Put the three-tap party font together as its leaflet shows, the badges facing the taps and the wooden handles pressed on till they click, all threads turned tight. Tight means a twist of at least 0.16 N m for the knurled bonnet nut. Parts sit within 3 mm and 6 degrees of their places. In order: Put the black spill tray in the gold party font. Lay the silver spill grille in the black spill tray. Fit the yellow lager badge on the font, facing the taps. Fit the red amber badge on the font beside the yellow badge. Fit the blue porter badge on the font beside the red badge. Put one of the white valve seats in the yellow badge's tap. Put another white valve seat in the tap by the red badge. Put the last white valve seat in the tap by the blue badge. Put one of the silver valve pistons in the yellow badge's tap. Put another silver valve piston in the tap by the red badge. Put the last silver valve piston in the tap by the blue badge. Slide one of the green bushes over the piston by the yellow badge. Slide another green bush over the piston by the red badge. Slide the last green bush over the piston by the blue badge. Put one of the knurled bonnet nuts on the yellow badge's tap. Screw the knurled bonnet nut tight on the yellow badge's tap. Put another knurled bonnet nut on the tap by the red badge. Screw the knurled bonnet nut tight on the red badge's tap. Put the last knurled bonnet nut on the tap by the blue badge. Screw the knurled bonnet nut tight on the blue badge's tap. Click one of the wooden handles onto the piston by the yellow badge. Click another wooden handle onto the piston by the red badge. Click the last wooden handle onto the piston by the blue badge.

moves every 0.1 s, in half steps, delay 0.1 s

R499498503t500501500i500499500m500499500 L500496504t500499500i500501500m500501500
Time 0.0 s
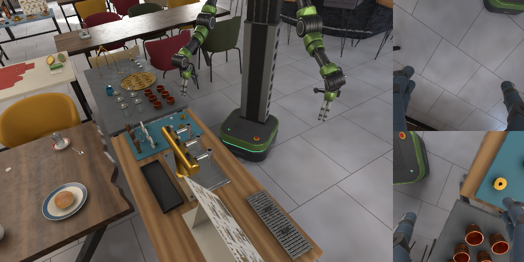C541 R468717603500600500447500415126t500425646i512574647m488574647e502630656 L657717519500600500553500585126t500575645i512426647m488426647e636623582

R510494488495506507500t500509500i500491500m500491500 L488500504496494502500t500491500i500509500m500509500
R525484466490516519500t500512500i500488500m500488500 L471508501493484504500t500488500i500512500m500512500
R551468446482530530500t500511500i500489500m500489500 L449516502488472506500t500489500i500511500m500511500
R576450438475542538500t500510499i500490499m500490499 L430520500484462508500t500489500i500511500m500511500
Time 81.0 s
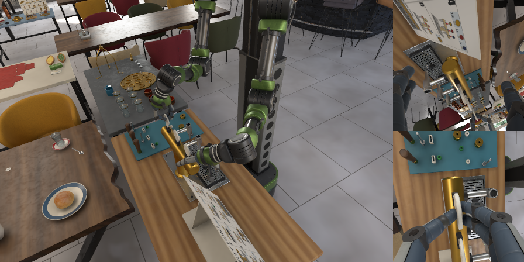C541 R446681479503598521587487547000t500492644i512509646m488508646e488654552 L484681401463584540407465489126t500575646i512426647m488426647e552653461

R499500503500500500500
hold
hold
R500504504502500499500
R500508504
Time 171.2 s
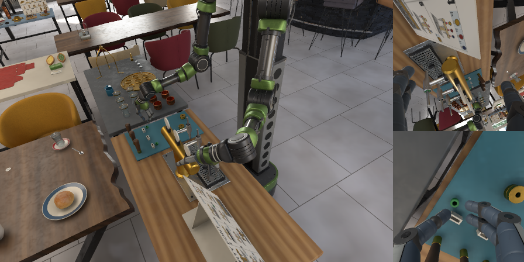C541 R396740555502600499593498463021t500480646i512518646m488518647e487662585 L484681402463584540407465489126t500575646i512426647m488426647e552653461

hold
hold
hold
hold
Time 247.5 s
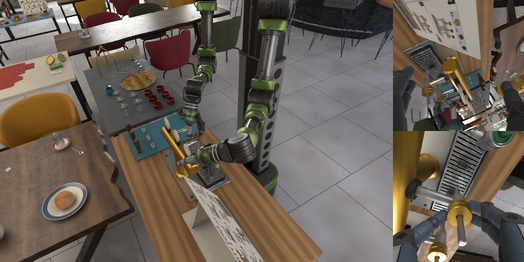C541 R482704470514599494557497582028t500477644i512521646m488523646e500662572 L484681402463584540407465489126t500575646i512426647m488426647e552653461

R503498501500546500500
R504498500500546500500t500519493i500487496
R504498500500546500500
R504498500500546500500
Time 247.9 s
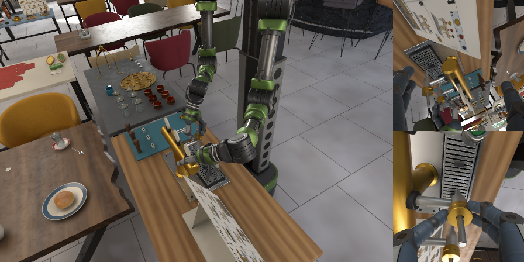C541 R481704471512599491573497568028t500477644i512520646m488523647e501662572 L484681402463584540407465489126t500575646i512426647m488426647e552653461

R505498497497546499500
R507496496497546499500i500490496m500480493
R506496495497548499500
R507496492500548500500i500492497m500479493
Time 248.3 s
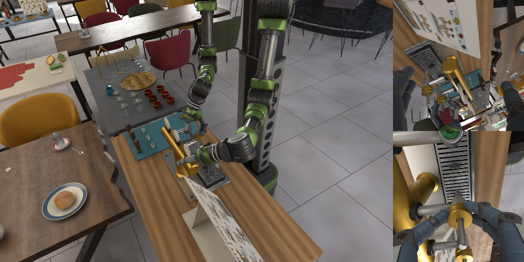C541 R481704472510599488588497548026t500478644i512517645m488525647e501662571 L484681402463584540407465489126t500575646i512426647m488426647e552653461

R507496492500548500500i500490496m500481494
R508496489498544501500
R507496487497532499500
hold
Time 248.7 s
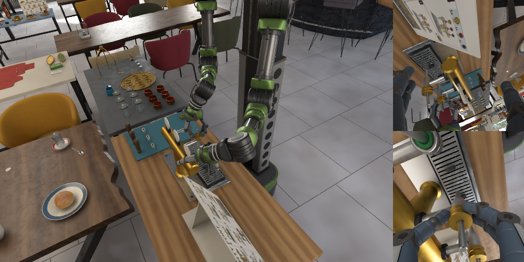C541 R481704473506599487598497521023t500479644i512514644m488526647e502661569 L484681402463584540407465489126t500575646i512426647m488426647e552653461

hold
hold
hold
R502500499500500500500
hold
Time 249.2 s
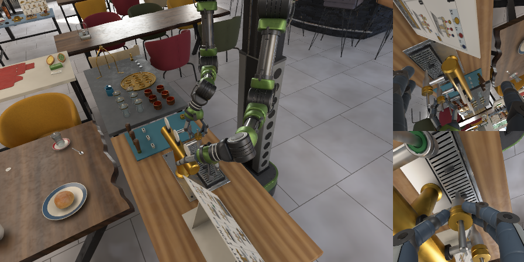C541 R481704473506599487598496517023t500479644i512513644m488526647e502661568 L484681402463584540407465489126t500575646i512426647m488426647e552653461

hold
hold
R503498501500500500500
hold
hold
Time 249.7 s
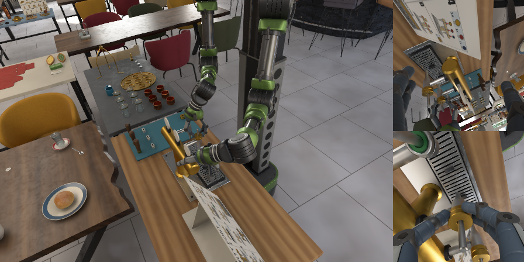C541 R481704473506599487598496518022t500479644i512513644m488526647e502661569 L484681402463584540407465489126t500575646i512426647m488426647e552653461

R502500499t500518494m500479494
R501498502500500500500
hold
hold
Rt500517493i500496499m500478493
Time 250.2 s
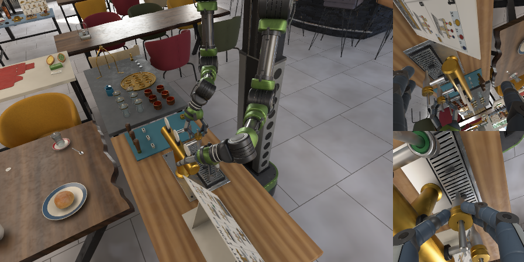C541 R481704473506599487598496519021t500480644i512511643m488526647e502661569 L484681402463584540407465489126t500575646i512426647m488426647e552653461

Rt500514495i500497500m500482495
Rt500505499i500499500m500493499
Rt500499500i500501500m500501500
Rt500498500i500502500m500502500
Rt500497500i500504500m500503500
Rt500497500i500505500m500504500
Rt500494501i500514502
Rt500494501i500517503m500501500
Ri500515503m500498500
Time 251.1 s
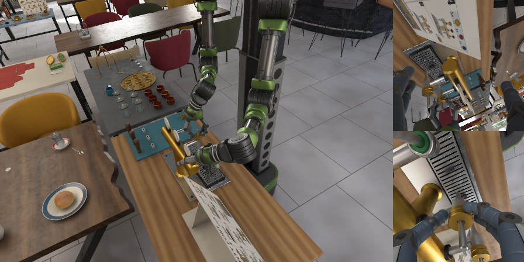C541 R481704473506599487598496518032t500475645i512517644m488531647e502661569 L484681401463584540407465489126t500575646i512426647m488426647e552653461

Ri500506501m500498499
R502498504
R502478495496506500500t500499500i500499500
R504452487
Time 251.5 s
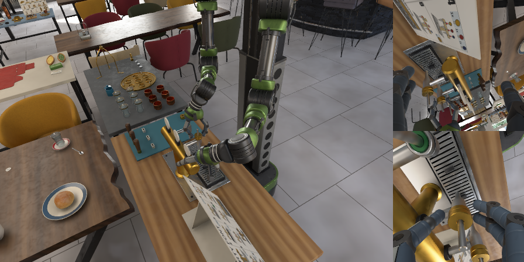C541 R481704473506599488598496518041t500471645i512530646m488529647e502661569 L484681401463584540407465489126t500575646i512426647m488426647e552653461

R504416487496508500500
R501392497500508500500
R492394531502516499500
R483416570504526498500
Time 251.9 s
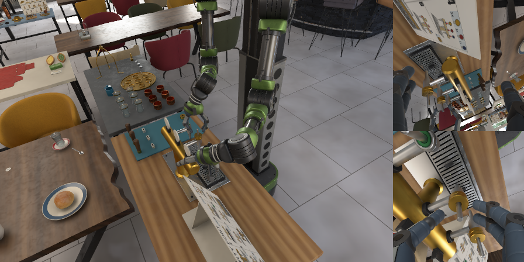C541 R482693471505599485599497514042t500470645i512529646m488529646e502660565 L484681401463584540407465489126t500575646i512426647m488426647e552653461

R472452602505534497500
R467484623505538497500
R467510630505538497500
R467526630505538497500
